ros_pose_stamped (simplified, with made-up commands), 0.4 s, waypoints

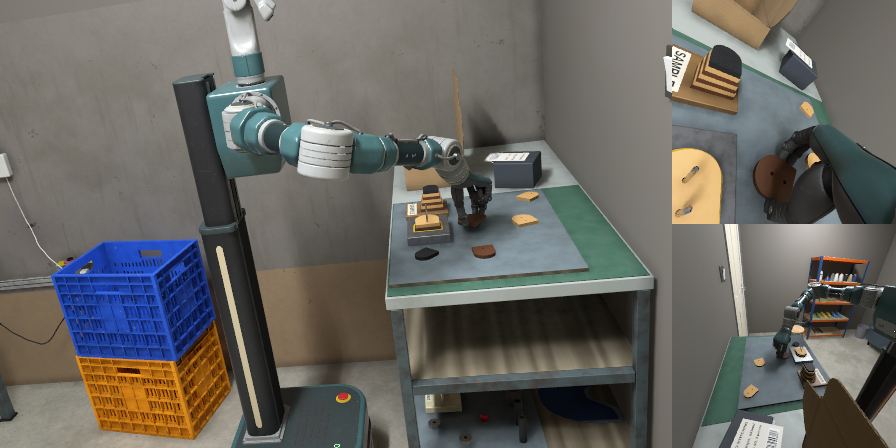R 549 -118 897, 9 1 -100, 54 84 6, 49, tips 15 15 124, 24 79 125, 6 79 125, -10 41 58, -21 41 52. Camera 441 -1578 1458, -14 93 -35, 98 9 -15
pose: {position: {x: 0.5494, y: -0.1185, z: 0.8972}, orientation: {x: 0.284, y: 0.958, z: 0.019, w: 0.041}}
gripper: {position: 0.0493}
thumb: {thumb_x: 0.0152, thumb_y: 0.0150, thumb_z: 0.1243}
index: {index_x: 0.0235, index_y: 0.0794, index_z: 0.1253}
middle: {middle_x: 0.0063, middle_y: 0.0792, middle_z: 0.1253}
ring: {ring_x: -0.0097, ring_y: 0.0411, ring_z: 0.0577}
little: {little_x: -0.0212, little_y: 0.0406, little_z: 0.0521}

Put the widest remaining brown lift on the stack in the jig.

pose: {position: {x: 0.5086, y: -0.1205, z: 0.9402}, orientation: {x: 0.443, y: 0.885, z: 0.080, w: 0.119}}
gripper: {position: 0.0345}
thumb: {thumb_x: 0.0152, thumb_y: 0.0228, thumb_z: 0.1240}
index: {index_x: 0.0229, index_y: 0.0752, index_z: 0.1251}
middle: {middle_x: 0.0057, middle_y: 0.0752, middle_z: 0.1243}
ring: {ring_x: -0.0097, ring_y: 0.0415, ring_z: 0.0575}
little: {little_x: -0.0208, little_y: 0.0407, little_z: 0.0518}
